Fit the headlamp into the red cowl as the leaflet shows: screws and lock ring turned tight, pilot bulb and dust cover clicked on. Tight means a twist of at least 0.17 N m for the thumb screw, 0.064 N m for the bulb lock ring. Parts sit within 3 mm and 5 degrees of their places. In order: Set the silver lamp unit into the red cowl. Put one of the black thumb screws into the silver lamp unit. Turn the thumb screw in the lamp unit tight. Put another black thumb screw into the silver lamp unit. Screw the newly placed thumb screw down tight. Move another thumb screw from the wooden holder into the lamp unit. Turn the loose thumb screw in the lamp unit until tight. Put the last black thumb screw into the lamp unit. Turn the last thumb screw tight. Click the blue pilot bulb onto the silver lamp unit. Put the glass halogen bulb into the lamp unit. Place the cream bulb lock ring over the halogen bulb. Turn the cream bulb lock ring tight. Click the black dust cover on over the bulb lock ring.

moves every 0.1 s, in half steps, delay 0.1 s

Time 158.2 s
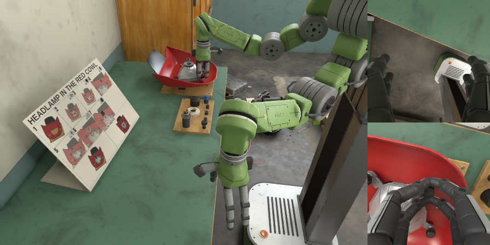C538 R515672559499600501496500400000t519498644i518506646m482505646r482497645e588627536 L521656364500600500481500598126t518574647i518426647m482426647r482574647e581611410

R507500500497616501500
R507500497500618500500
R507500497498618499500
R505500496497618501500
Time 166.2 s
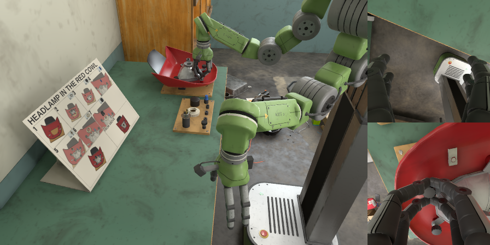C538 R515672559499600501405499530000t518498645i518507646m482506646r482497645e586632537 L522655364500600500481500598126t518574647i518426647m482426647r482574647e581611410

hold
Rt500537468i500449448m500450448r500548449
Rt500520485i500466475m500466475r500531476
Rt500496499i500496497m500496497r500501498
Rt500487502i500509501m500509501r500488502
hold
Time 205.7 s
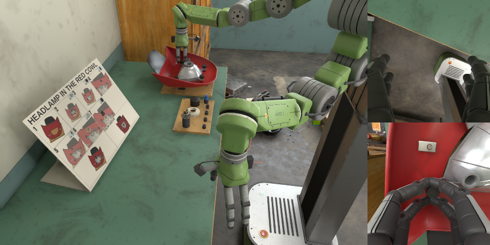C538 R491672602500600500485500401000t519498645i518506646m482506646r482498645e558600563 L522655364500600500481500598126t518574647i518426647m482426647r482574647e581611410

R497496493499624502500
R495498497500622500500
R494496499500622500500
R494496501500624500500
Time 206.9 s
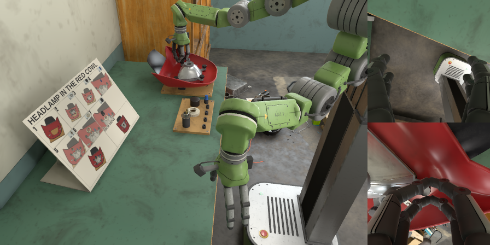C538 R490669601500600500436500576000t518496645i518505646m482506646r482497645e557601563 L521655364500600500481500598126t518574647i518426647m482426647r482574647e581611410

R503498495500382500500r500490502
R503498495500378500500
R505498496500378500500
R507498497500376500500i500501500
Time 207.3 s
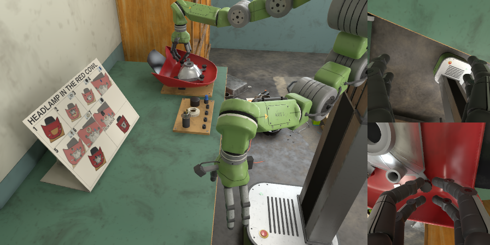C538 R490668601500600500401500513012t518486647i518514647m482514646r482486646e557601562 L521655364500600500481500598126t518574647i518426647m482426647r482574647e581611410

R508498498500376500500
R507500500500378500500
R505498503500378500500
R502498504500376500500
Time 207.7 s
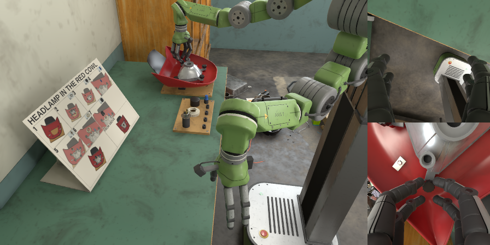C538 R491668600500600500427500432014t518485647i518515647m482515647r482485647e558601562 L521655364500600500481500598126t518574647i518426647m482426647r482574647e581611410

R500498504502376501500
R499498502502378501500
R500498500500378500500
R501498498500378500500
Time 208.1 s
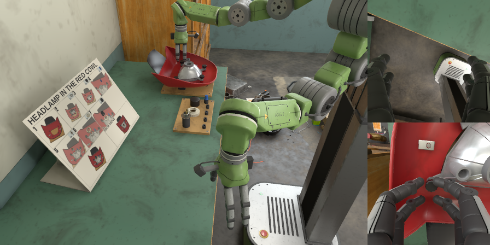C538 R490668601500600500506500400014t518485647i518515647m482515647r482485647e557599563 L521655364500600500481500598126t518574647i518426647m482426647r482574647e581611410

R501496498499376502500
R501498498501378503500
R504498498502378501500
R506500494502378501500
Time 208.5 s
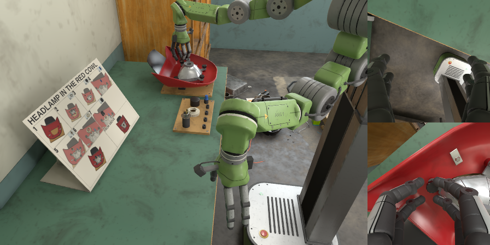C538 R490668601499600499581500441014t518485647i518515647m482515647r482485647e557597563 L521655364500600500481500598126t518574647i518426647m482426647r482574647e581611410

R506496494500376500500
R506500494500376500500
R508506495502378501500
R509514496502386501500t500503500i500497500m500497500r500503500
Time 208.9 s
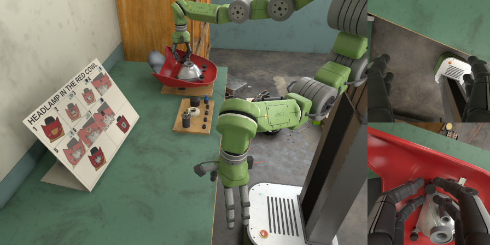C538 R490668600500600499597500524014t518485647i518515647m482515647r482485647e557596562 L521655364500600500481500598126t518574647i518426647m482426647r482574647e581611410

R507516497500426500500t500505500i500495500m500495500r500505500
R504514498500470500500t500505500i500495500r500505500
R503510499t500505500i500495500m500495500r500505500
Rt500505500i500495500m500495500r500505500
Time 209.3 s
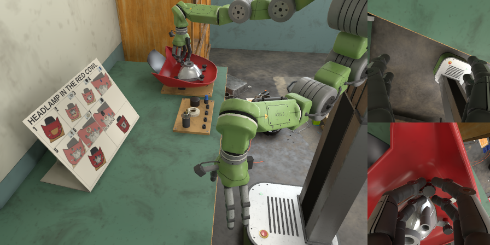C538 R491672600500600500570500571006t518489647i518511647m482511647r482489647e558596562 L522655364500600500481500598126t518574647i518426647m482426647r482574647e581611410

Rt500505500i500495500m500495500r500505500
Rt500501499i500498499m500499499r500502499
R503498499500508500500t500517491i500476487m500476487r500524487
R500498500500548500500t500525485i500466477m500466477r500534477
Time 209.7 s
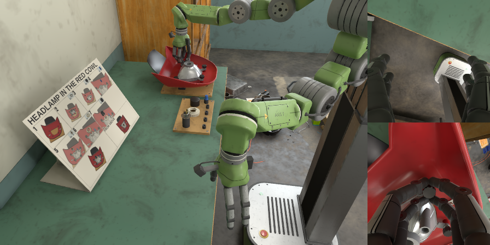C538 R491672600500600500570500571000t518494647i518508647m482508647r482493647e557596562 L521655364500600500481500598126t518574647i518426647m482426647r482574647e581611410

R498498503500594500500t500526484i500464476m500464476r500535476
R498498503500618500500t500529481i500460470m500460470r500539470
R497496505500622500500t500532476i500456462m500456463r500543463
R496496507500622500500t500535472i500452455m500452456r500546456
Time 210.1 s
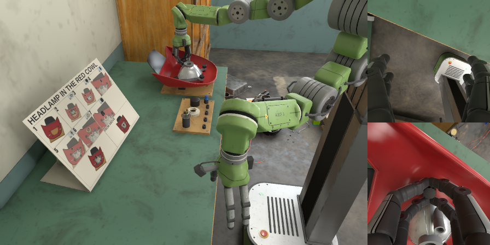C538 R491673600500600500597500524000t518496646i518505646m482506646r482497645e557597562 L522655364500600500481500598126t518574647i518426647m482426647r482574647e581611410

R497496508500624500500t500538467i500449448m500449448r500548449
R500496507502624501500t500540463i500447441m500447441r500550442
R501496506502624501500
R505498503500624500500
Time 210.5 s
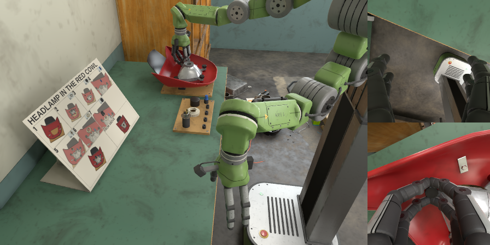C538 R490672601500600500581500441000t518497645i518506646m482506645r482497645e556597563 L521655364500600500481500598126t518574647i518426647m482426647r482574647e581611410

R506498499499624502500m500447442r500550443
R507498497499622502500t500539465
R506498494500622500500
R503498492498624499500
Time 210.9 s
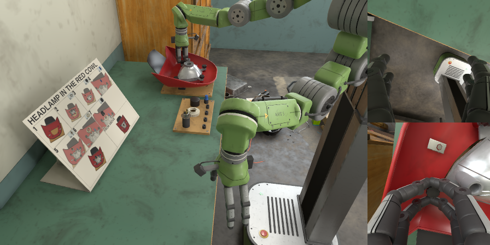C538 R491672602499600500507500400000t518498644i518506646m482506645r482498645e558600563 L522655364500600500481500598126t518574647i518426647m482426647r482574647e581611410

R501496491498624499500
R497494493500622500500
R495496497500622500500
R494496499499624502500
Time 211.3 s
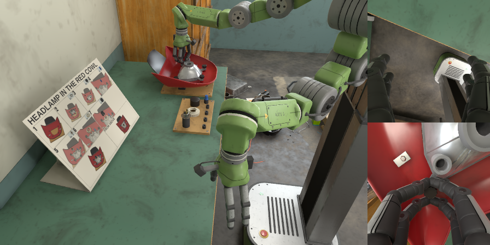C538 R491673600500600500428500431000t519498644i518506646m482506645r482498645e558602562 L522655364500600500481500598126t518574647i518426647m482426647r482574647e581611410

R494496501499624502500
R497496505500624500500
R500496507500622500500
R501498506500622500500
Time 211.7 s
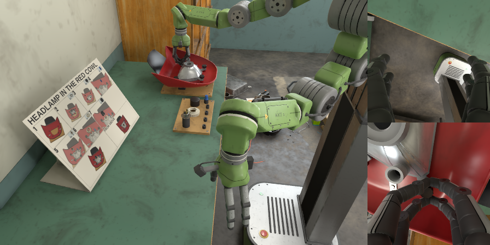C538 R490673600500600499401500512000t519498644i518506646m482506645r482498645e557601562 L522655364500600500481500598126t518574647i518426647m482426647r482574647e581611410

R504496505500616500500i500447442m500447443r500550444
R503482502500576500500t499530477i500455460m500455461r500541462
R506470499500522500500t500507494i500481488m500481489r500515490
R504474498500456500500t500489502i500506500m500506500r500491501
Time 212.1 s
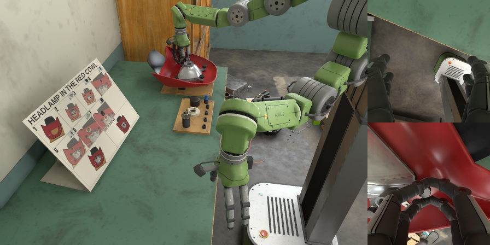C538 R490671601500600500435500576000t519498644i518506646m482506645r482497645e557600563 L521655364500600500481500598126t518574647i518426647m482426647r482574647e581611410

R503490495500406500500t500488502i500509501m500509501r500488502
R503496495500382500500t500491502
R503498495500378500500
R505500496500376500500
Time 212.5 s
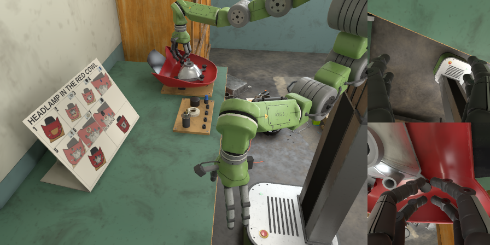C538 R490668601500600500406500534010t518486646i518512646m482512646r482488646e557601562 L522655364500600500481500598126t518574647i518426647m482426647r482574647e581611410

R507500497500376500500
R508498498502378501500i500501500
R507496500502378501500
R506498501500376500500
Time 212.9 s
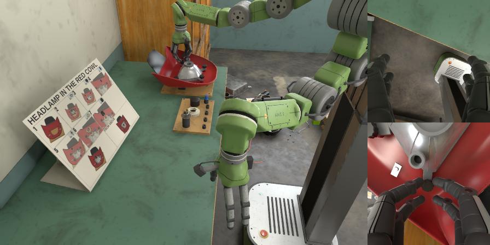C538 R490668600500600500414500449013t518485646i518514647m482515646r482485647e558601562 L521655364500600500481500598126t518574647i518426647m482426647r482574647e581611410

R502498504500376500500
R500498504500378500500
R498498503500378500500
R500498500500376500500
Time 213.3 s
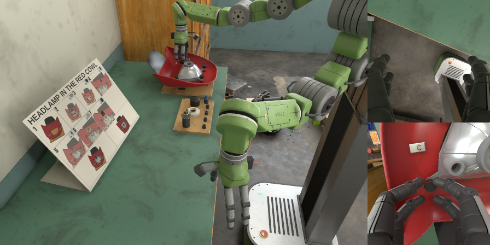C538 R490668601500600500484500401014t518485646i518515646m482515646r482485647e558600563 L522655364500600500481500598126t518574647i518426647m482426647r482574647e581611410

R501498498502378501500
R502498497502378501500
R501498498502378501500
R502498497500376500500
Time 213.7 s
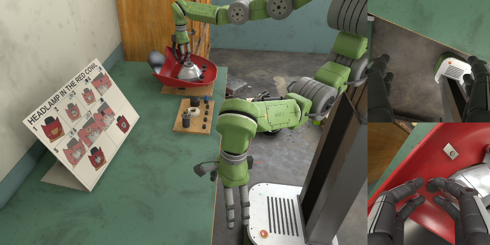C538 R490668601500600500565500424014t518485646i518515646m482515646r482485647e557598563 L521655364500600500481500598126t518574647i518426647m482426647r482574647e581611410

R503498495500376500500
R506498494500376500500
R508500495500378500500
R508504495501378503500
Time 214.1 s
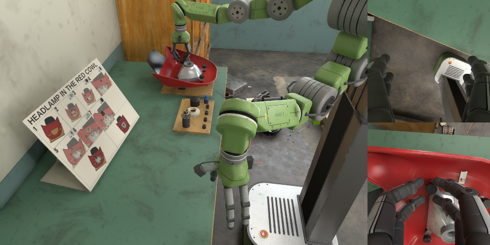C538 R490669600500600500600500503014t518485646i518515646m482515646r482485647e557596562 L521655364500600500481500598126t518574647i518426647m482426647r482574647e581611410

R509512496501386503500t500503500i500497500m500498500r500503500
R509518496500426500500t500505500i500495500m500496500r500505500
R504516498500470500500r500506500
R503510499t500505500i500495500m500496500r500506500
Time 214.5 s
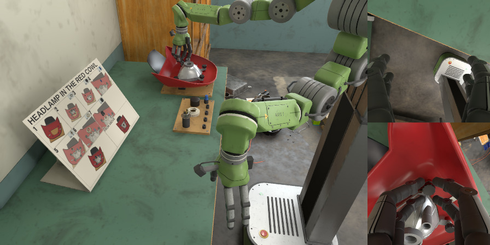C538 R491671600499600500572501570010t518487647i518513647m482513646r482487647e558596562 L522655364500600500481500598126t518574647i518426647m482426647r482574647e581611410

Rt500505500i500495500m500496500r500506500
Rt500505500i500495500m500496500r500506500
Rt500504500i500495500m500495500
Rm500495500
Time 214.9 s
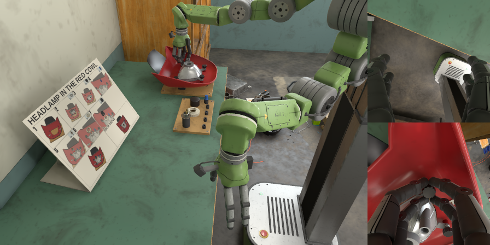C538 R491672600499600500570501571000t518493647i518508647m482509646r482493647e558596562 L521655364500600500481500598126t518574647i518426647m482426647r482574647e581611410

Rt500517491i500475486m500476487r500525485
R500500500500526500500t500528483i500462473m500463474r500538472
R499500502500572500500t500532477i500456464m500458465r500544463
R496498502500608500500t500535473i500453457m500454459r500547457
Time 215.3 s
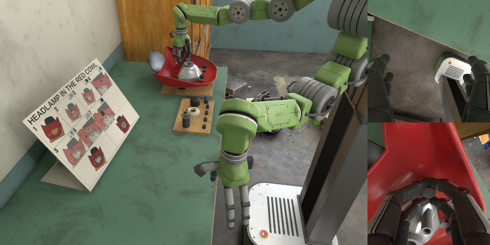C538 R491673600500600500579501562000t519496646i518505646m482505646r482496646e558596562 L522655364500600500481500598126t518574647i518426647m482426647r482574647e581611410

R495496504500622500500
R497496505500624500500t500537469i500450450m500451452r500549450
R497496508500624500500t500540464i500447442m500449444r500551442
R499496509500622500500t500541462i500446438m500448441r500552439
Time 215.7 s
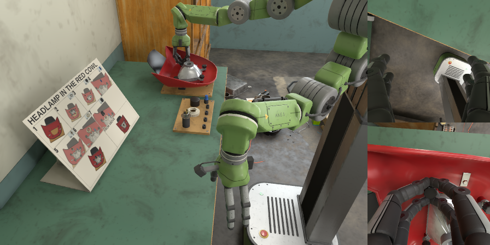C538 R490673600500600499598500481000t519497645i518506646m482506646r482497646e557597563 L522655364500600500481500598126t518574647i518426647m482426647r482574647e581611410

R500496507500622500500
R502496504500624500500t499540464
R503496502500624500500m500448442
R506496499500624500500
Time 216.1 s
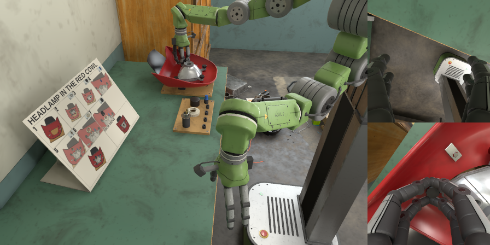C538 R490673601500600499548500412000t519498644i518506646m482505645r482497646e556598563 L521655364500600500481500598126t518574647i518426647m482426647r482574647e581611410

R505496496500624500500t500540464
R504496493500624500500
R503496492500622500500
R498496492500622500500
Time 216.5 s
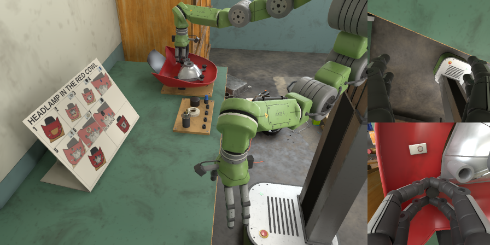C538 R491673601500600500463500407000t518498645i518506646m482505645r482497646e558601563 L522655364500600500481500598126t518574647i518426647m482426647r482574647e581611410

R494496494500624500500
R495496497499624502500
R494496501499624502500
R495498504500624500500
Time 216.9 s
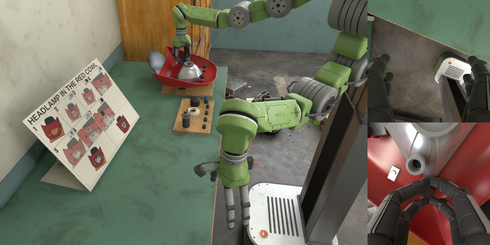C538 R491673600500600499405500469000t519498645i518506646m482505645r482497646e558602562 L522656364500600500481500598126t518574647i518426647m482426647r482574647e581611410

R499496506500622500500
R501496506500622500500
R504498505500624500500
R505490503500598500500t499537469i500448446m500451450r500550447
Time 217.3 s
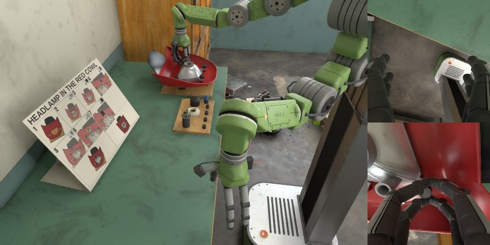C538 R490673601500600500415500553000t519498644i518506646m482505645r482497646e557600563 L521656364500600500481500598126t518574647i518426647m482426647r482574647e581611410

R504476500500550500500t499520486i500465474m500467476r500532475
R503472499500488500500t500497499i500496495m500497497r500502496
R502482497500428500500t500488502i500509500m500510501r500488501
R503494495500392500500
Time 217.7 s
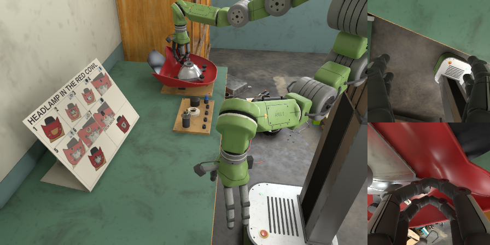C538 R490669601500600500428500569000t518494645i518506645m482506645r482495645e557600563 L522655364500600500481500598126t518574647i518426647m482426647r482574647e581611410

R504498493500378500500t500492502
R506498494500376500500m500504501r500496501
R508498495500376500500
R506498499501378503500
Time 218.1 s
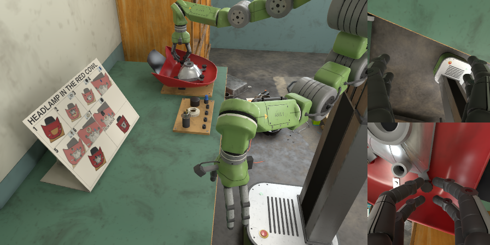C538 R490669600500600500400500491013t518485647i518514646m482515646r482485647e557601562 L521655364500600500481500598126t518574647i518426647m482426647r482574647e581611410

R507498500501376503500
R506498501500376500500
R505498503501378498500
R500498504502378501500
